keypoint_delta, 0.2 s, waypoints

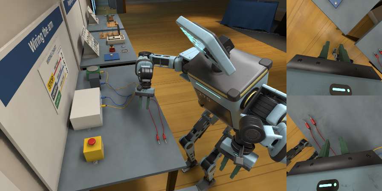R -7 682 781, -7 92 -38, -98 0 20, 31. L 312 624 335, -14 98 -15, -67 1 74, 31. Base. Camera 818, -1 61 80, 100 2 0

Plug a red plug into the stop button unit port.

R527510451516499503514500489 L500500500 B500500500
